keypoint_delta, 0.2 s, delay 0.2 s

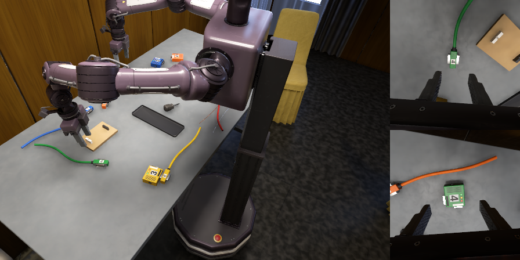R -336 778 1247, 0 100 0, 31 0 95, 84. L -371 777 692, 17 99 0, 2 0 100, 46. Base. Camera 930, 4 71 70, 100 -6 0

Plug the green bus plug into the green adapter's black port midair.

R500542500500499500500499500 L499542501 B500500500
